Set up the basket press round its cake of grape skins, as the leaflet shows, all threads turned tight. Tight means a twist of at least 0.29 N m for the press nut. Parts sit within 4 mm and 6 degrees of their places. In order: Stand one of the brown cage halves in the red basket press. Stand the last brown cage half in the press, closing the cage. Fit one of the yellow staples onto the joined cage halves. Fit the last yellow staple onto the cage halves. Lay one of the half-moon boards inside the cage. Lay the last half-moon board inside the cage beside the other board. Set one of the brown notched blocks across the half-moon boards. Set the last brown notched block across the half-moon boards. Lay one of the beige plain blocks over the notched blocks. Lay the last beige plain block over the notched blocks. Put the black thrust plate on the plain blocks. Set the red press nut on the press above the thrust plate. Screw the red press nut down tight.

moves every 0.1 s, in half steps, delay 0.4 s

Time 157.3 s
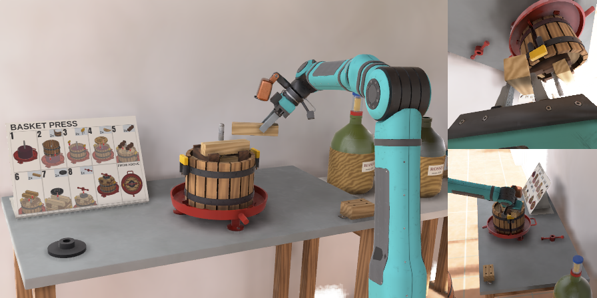C514 R528596695435576500500500400033

R415506451498460500500
R436518462500468500500
R455526471499478502500
R477520482
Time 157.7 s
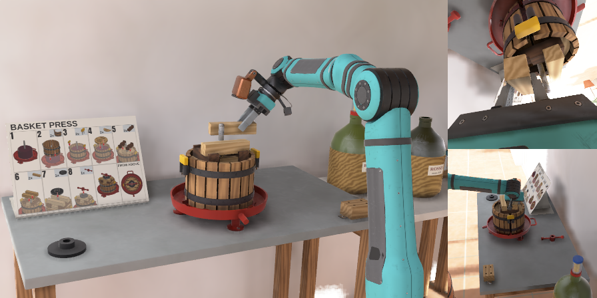C514 R510594687437576483526501403033

R489512491499494502500
hold
hold
hold
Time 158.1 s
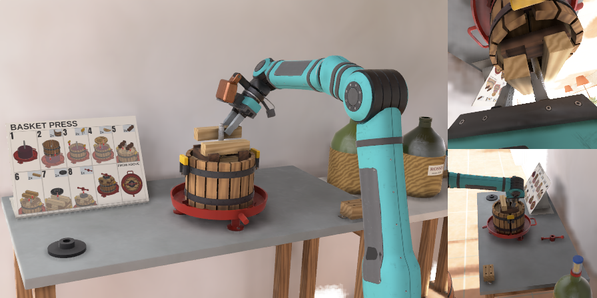C514 R500597681441576473542500409033

hold
R501510498
R501522498
R502530496
R500530496
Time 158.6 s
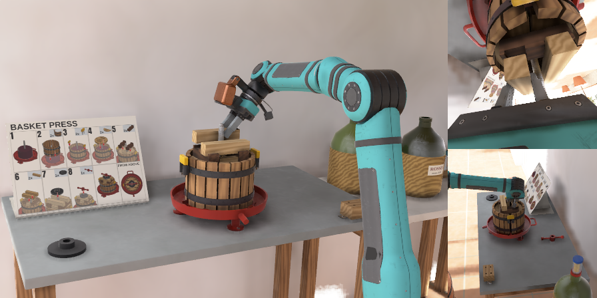C514 R499598681441575471544500410033

R500520496
hold
R501502498
hold
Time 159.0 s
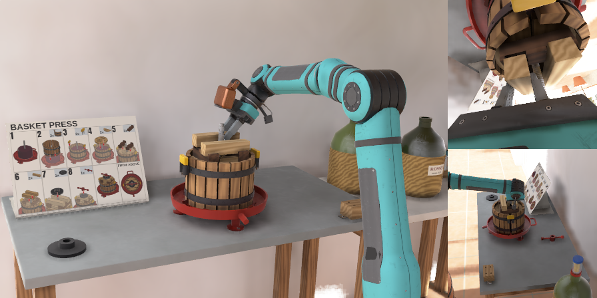C514 R499602681441575471544500410033

hold
R501498498500500500511
hold
hold
hold
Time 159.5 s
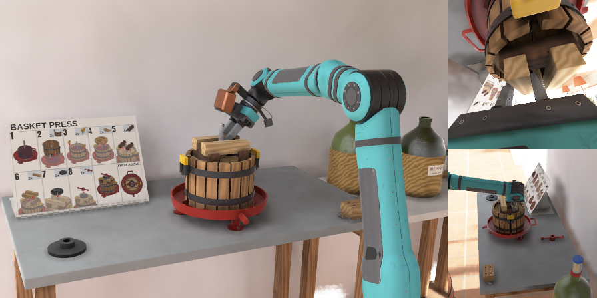C514 R499604681441575471544500410033

R503486499
R508462502
R514432502500500500506
R521402499
R518390486500500500507
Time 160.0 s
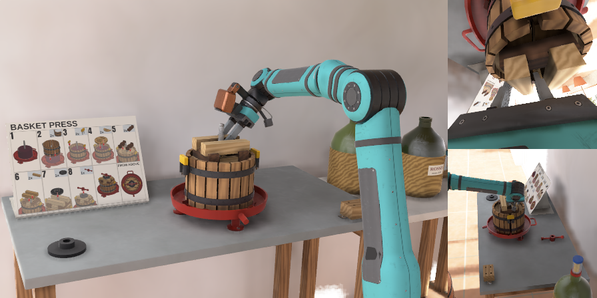C514 R499604681441575471544500410044

R505396471
R481418453500502500507
R452446433
R424474419
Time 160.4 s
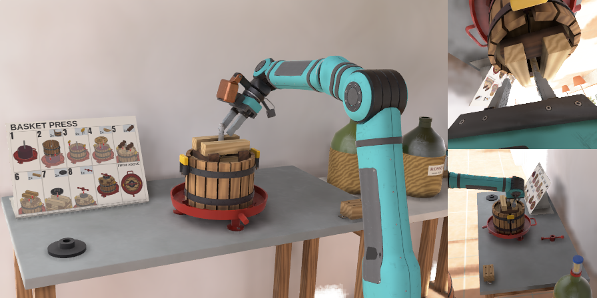C514 R502594681441575471544500410057

R403500410499502502500
R391518407
R386532409
R383540410499502502500
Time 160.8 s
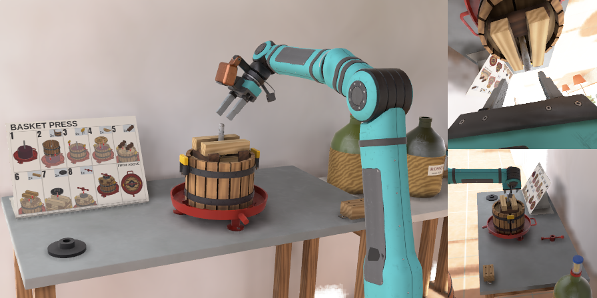C514 R498582674441575472543500410064

R385546411
R385550411
R386554412501502503500
R387558415501504503500
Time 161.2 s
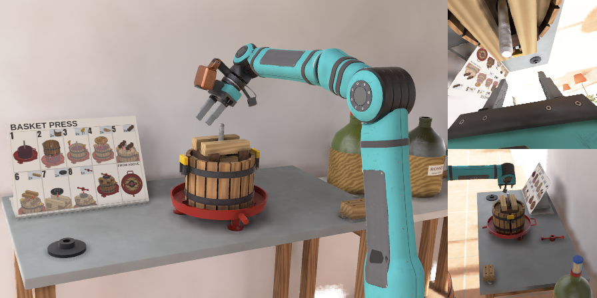C514 R480586659440575472542500409064

R389562416
R391564416499504502500
R393568416
R395570417499504502500
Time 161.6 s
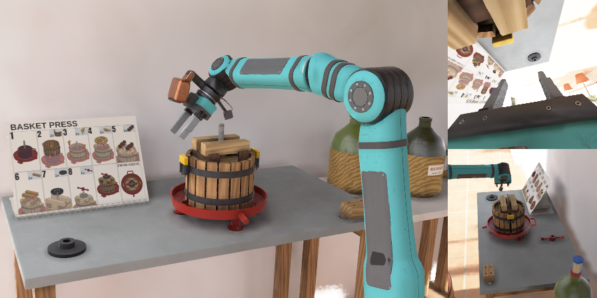C514 R461594646440575473541500409064

R397572416
R399576415498504504500
R400580417498504504500
R405584417498506504500
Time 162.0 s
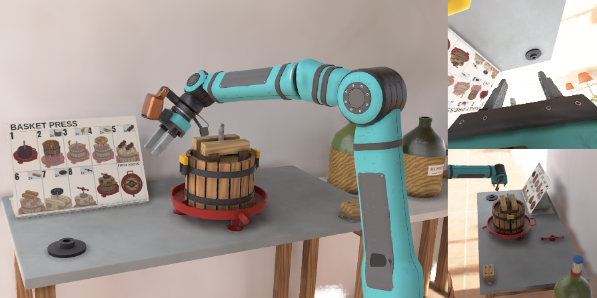C514 R444605633439575474539500408064

R406584418
R410588419499506504500
R411592420
R418592423499506504500
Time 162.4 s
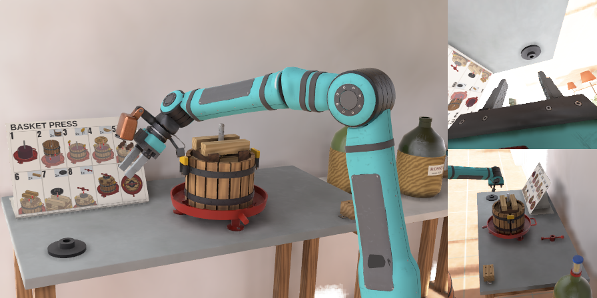C514 R430616621438574474538500407064

R426588429
R436578442501504503500
R449564458
R465546473499502502500
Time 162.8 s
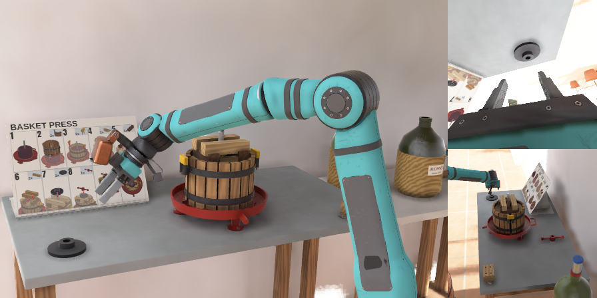C514 R416630609436573476535500406064

R482524485
hold
hold
hold
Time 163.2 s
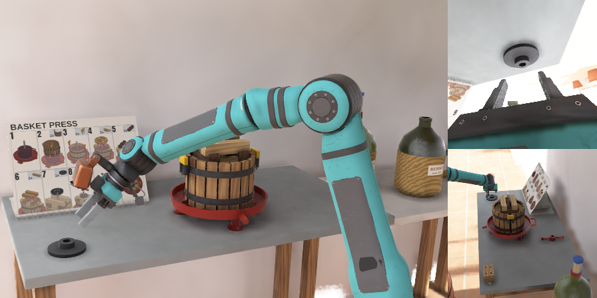C514 R405643600435573477533500406064

hold
hold
hold
R504496501
hold
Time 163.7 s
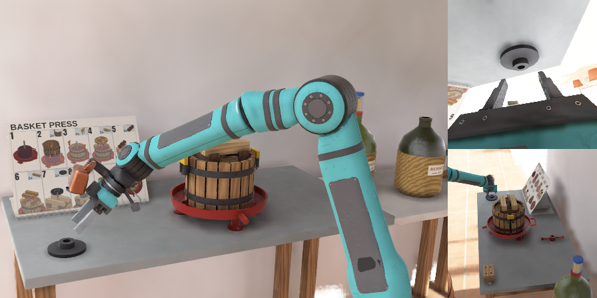C514 R404645599434572477533500406064

hold
R492512497
R483528494
R472544490
R468552489
R470548488
R476544490
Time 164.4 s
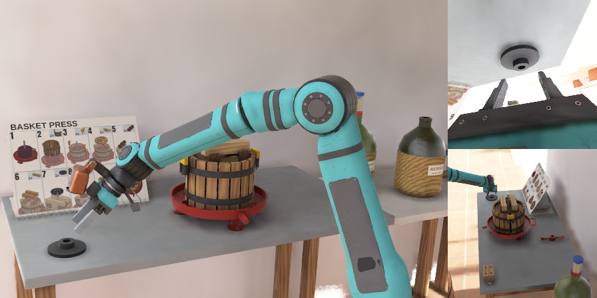C514 R403646599434572477533500406064

R484526492
hold
hold
R501498498500500500460
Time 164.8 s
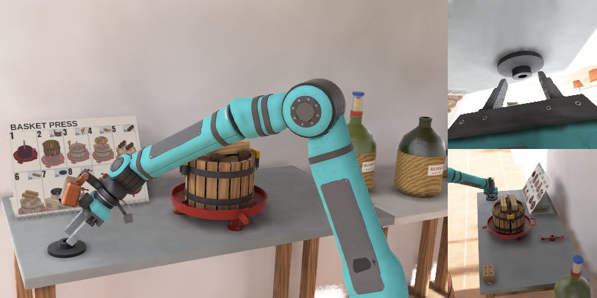C514 R398654597435572477533500406064

R503498499500500500460
R502498501500500500460
R502498501502500501490
R502498501502500501490
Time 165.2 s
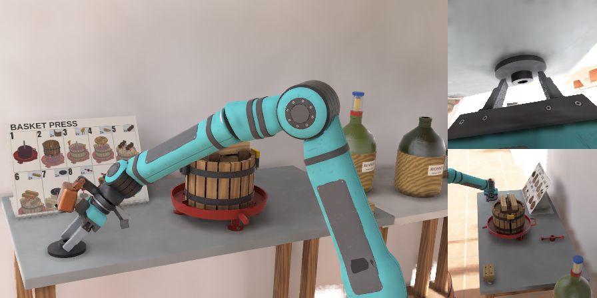C514 R397656597434572477533500406063

R502498501502500501490
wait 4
R504480501
R508460503
R521438514500502500500
R542420525499504502500
R565410544499508502500
R584404558499510502500
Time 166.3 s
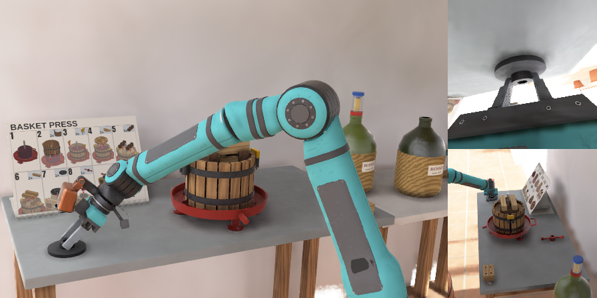C514 R397656597435572477533500405041

R596404567500512500500
R599406571500512500500
R602408572500514500500
R604410573500514500500
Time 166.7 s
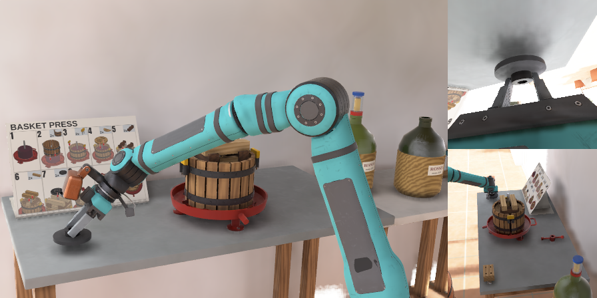C514 R401647600434572479531500405041

R605410573500514500500
R606412574502514500500
R607412574502516502500
R605412574500516502500
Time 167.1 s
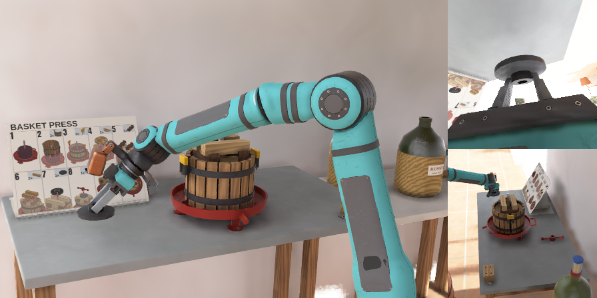C514 R416633610433572483525500403041

R607412574500518502500
R604410575500518500500
R603410576500520500500
R603406575500520500500
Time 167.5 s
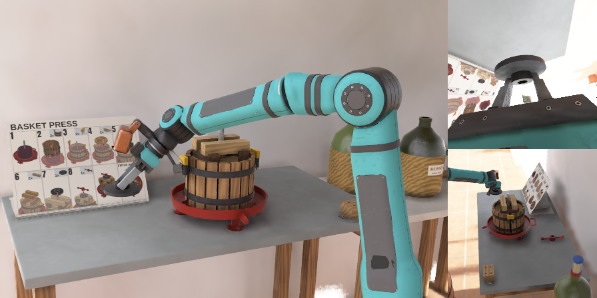C514 R431620622432572488518500402041

R600404574500522500500
R600402574500524500500
R598402575502530500500
R596400576502534500500
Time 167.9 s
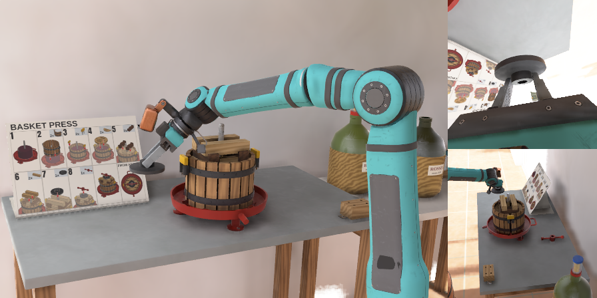C514 R447608633431572494508500400041

R599404578502540502500
R604410581500544502500
R609426586500546502500
R613440585500544500500
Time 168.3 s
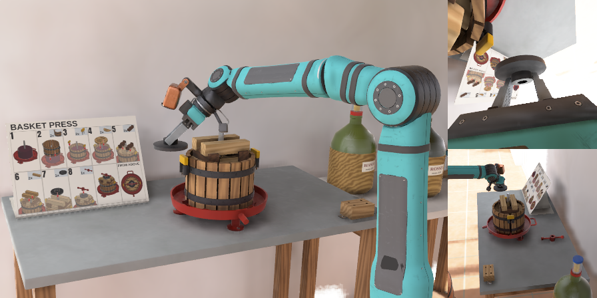C514 R464592646431572504494500400041

R611462582502540499500
R602484574502536499500
R578506556503526501500
R554520537501518502500
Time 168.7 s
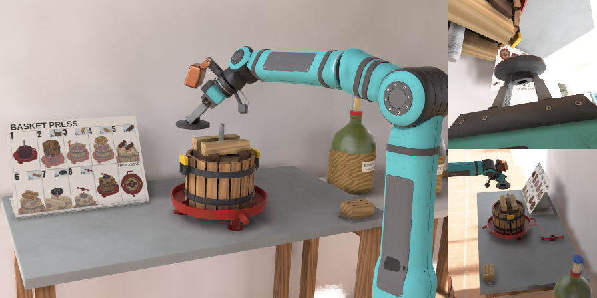C514 R480579659434572520471500404041

R530518521
R515510508500506500500
hold
hold
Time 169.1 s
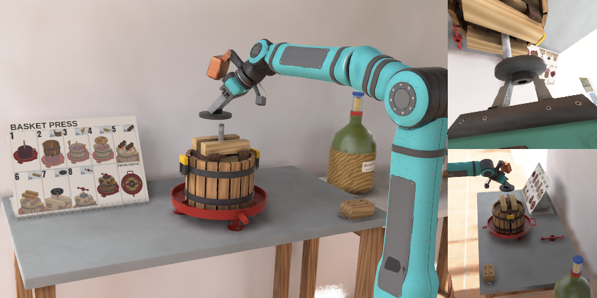C514 R494577669438572530456500410041

hold
hold
hold
hold
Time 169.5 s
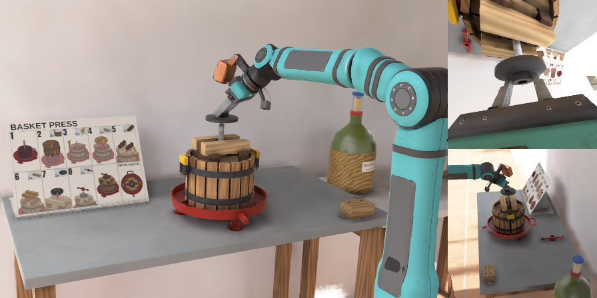C514 R497580672439572533452500412041

R501496497
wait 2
R501504497
R500514496
R500524496
R501526497
R503526496
R503528496
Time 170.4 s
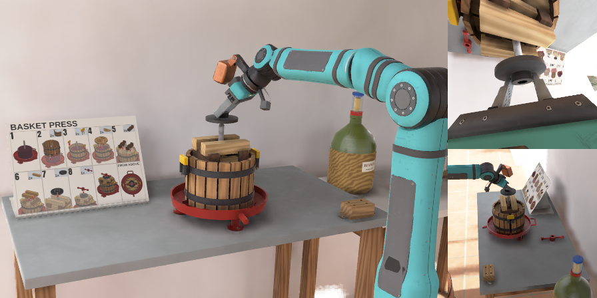C514 R497580672439572533452500412041

R503528496
R501528497
R502528499
R502528499
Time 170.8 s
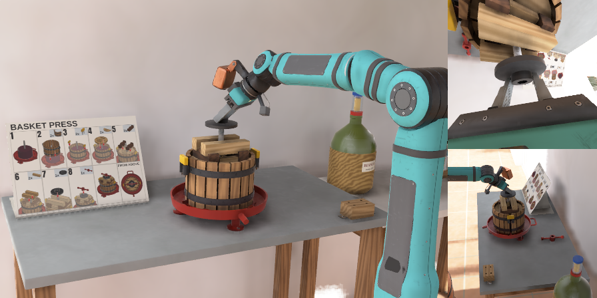C514 R497585672439572533452500412041

R502526499
R503522496
R503516496
hold
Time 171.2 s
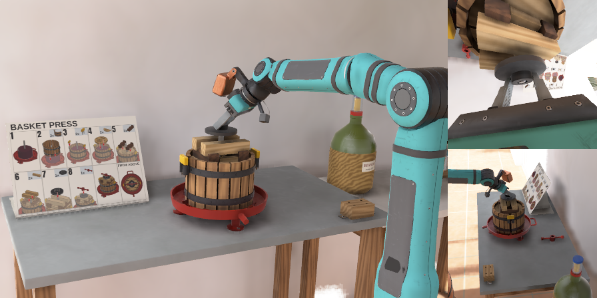C514 R497590672439572533452500412041

hold
hold
R500500500500500500513
hold
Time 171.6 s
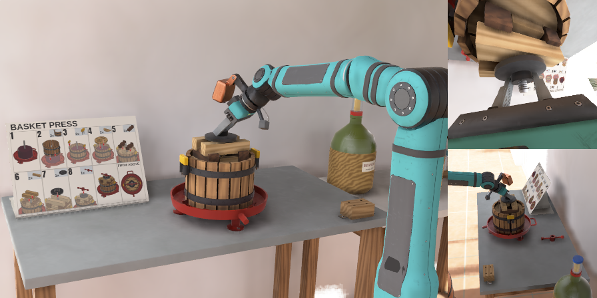C514 R497595672439572533452500412041

hold
hold
R503494496
R506478494
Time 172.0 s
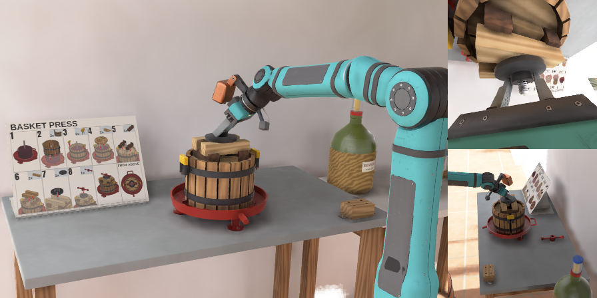C514 R497595672439572533452500412054

R508458493
R503446501
R491448512499502498504
R468464538497504495500
R449484565494508490500
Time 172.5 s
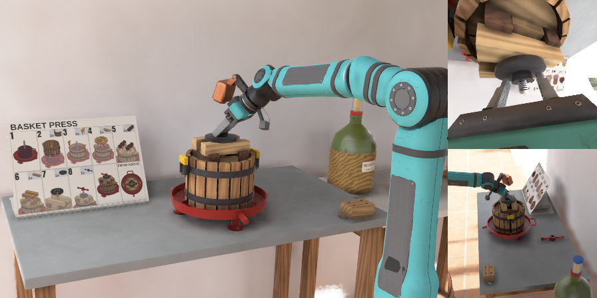C514 R497594671439572533452500412054

R445510590491514484500
R452534609486520480500
R475554618484526477500
R497568623481528474500
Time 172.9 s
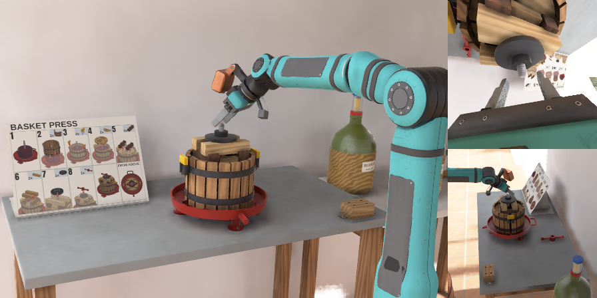C514 R495587674441573534451500413058

R518580621479530473500
R529584618478530471500
R533588614477530472500
R537590611476530473500
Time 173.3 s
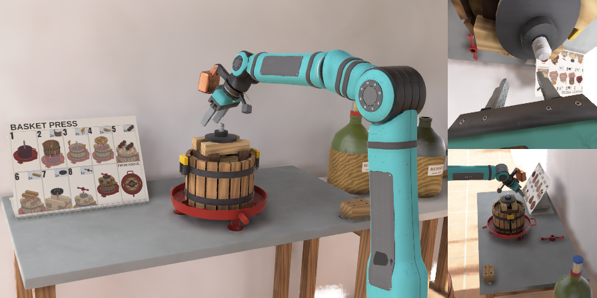C514 R489592691453582533442499419058

R536592610475530477500
R536592610474530478500
R533592607473528479500
R532594606474526478500
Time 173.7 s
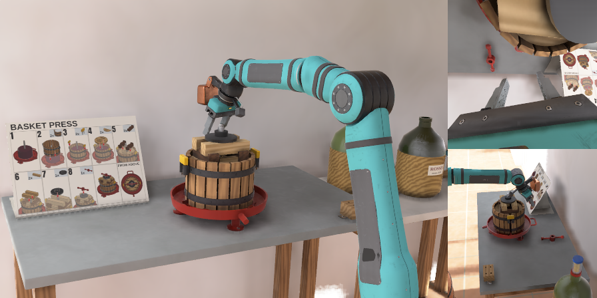C514 R492605710470591528430499429058

R529596605475526481500
R526596602475526483500
R523594592477524485500
R522590579479520488500
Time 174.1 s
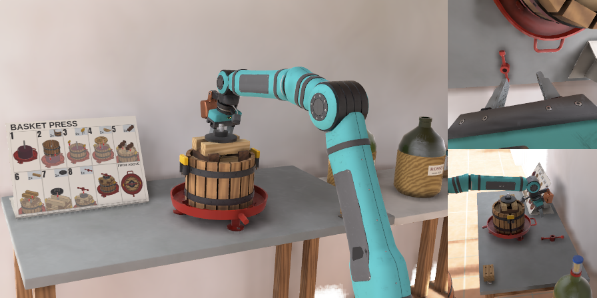C514 R497620727485597518419499441058

R515578559484514491500
R509564539489510494500
R504540520
hold
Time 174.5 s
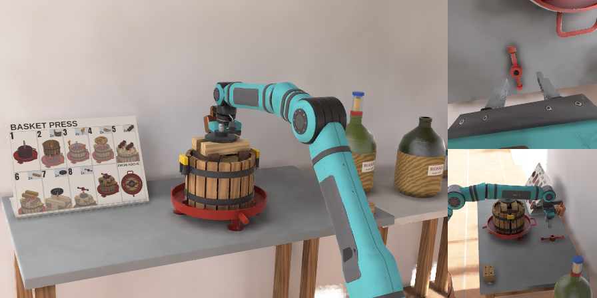C514 R502635743496600506412500452058

hold
R501498498
hold
hold
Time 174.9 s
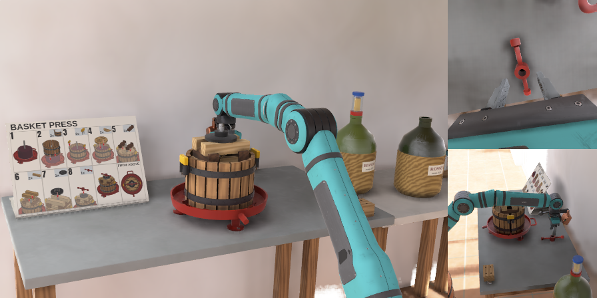C514 R503645749500600500409500457058

R501514498
R499534497
R499554497
R499564497
R499560497
R501552498
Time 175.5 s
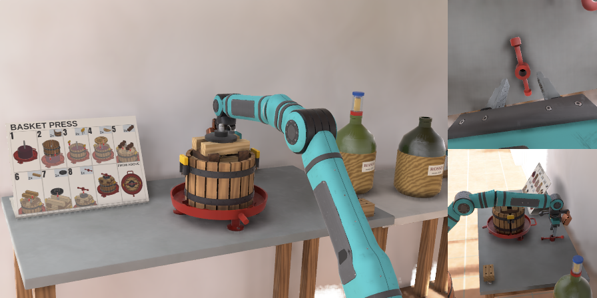C514 R503647750500600500409500458058

R501534498
hold
hold
R499498497501502498460
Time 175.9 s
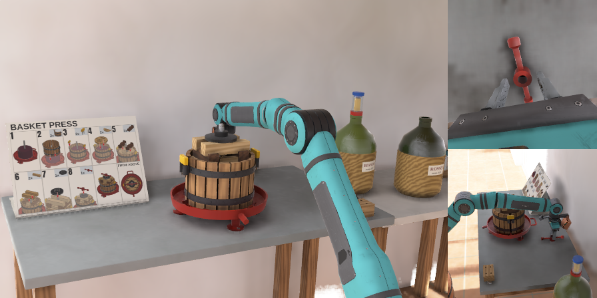C514 R503655750500600500409500458058

R499496497501502498460
R499496497500500500460
R501496498500500500490
R501498498500500500490
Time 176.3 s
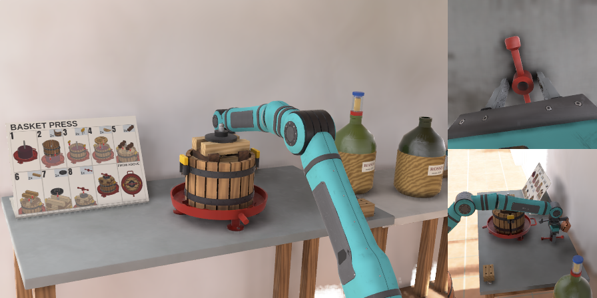C514 R503660750500600500409500458058

R501496498500500500490
hold
hold
hold
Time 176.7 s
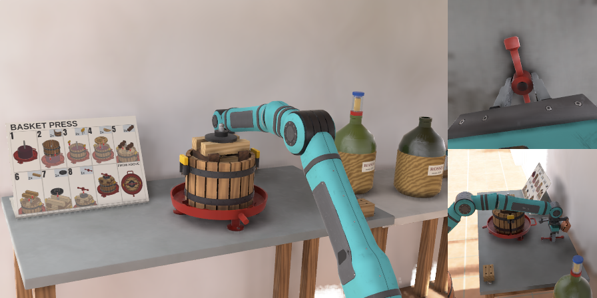C514 R503660750500600500409500458038

hold
hold
R499496497
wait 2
R500472496
R499448493500496500500
R498418481500482500500
R495398469502468501500
R493396459500458500500
R494396453502452501500
R494406449500450500500
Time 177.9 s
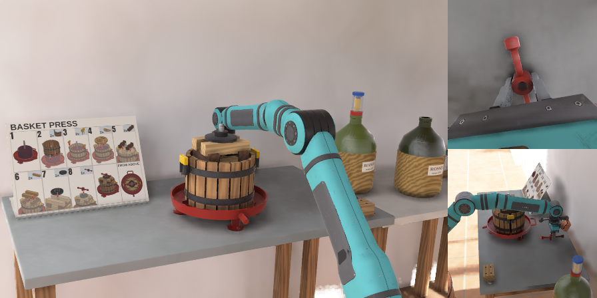C514 R503655749500600500410500456038

R493412448500448500500
R494414445500448500500
R495416445500448500500
R496416445500450500500
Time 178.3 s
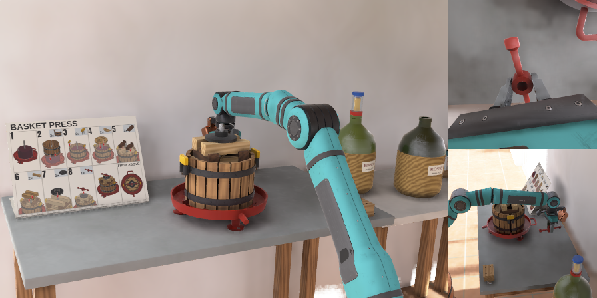C514 R502642743500600500421500438038

R497416441500450500500
R496418440500450500500
R497418435500448500500
R498418432500448500500
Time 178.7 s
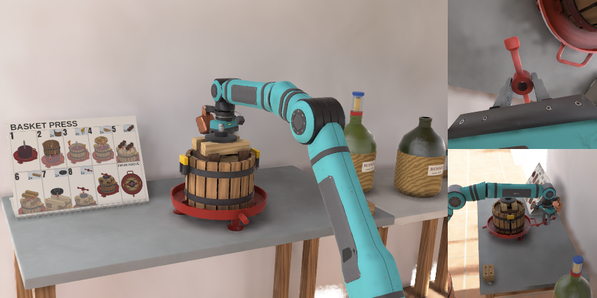C514 R502629735500600500442500419038

R499418429500448500500
R501418424500450500500
R501418421500450500500
R502420416500450500500
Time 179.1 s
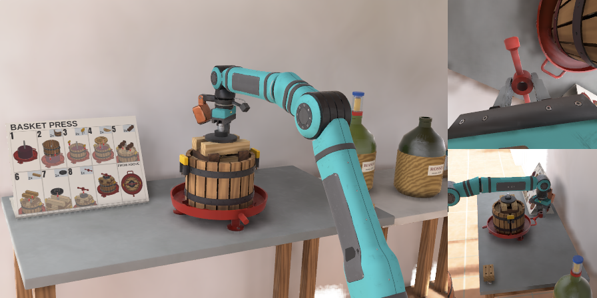C514 R501617726500600500466500406038

R501420413500448500500
R501424410500448500500
R501424408500448500500
R502428406498450500500
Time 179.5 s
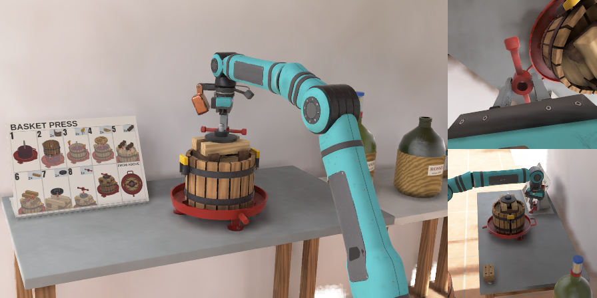C514 R501603713500600501496500400038

R499432404498450500500
R497436404498450500500
R495442404500448500500
R492448406500448500500
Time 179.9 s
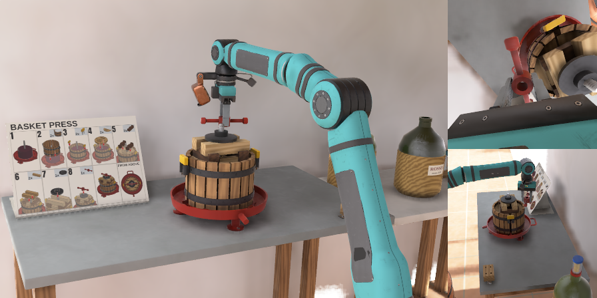C514 R501594701500600501521501402038

R493454410500450500500
R492468419500454500500
R490480428500460500500
R493500444500468500500
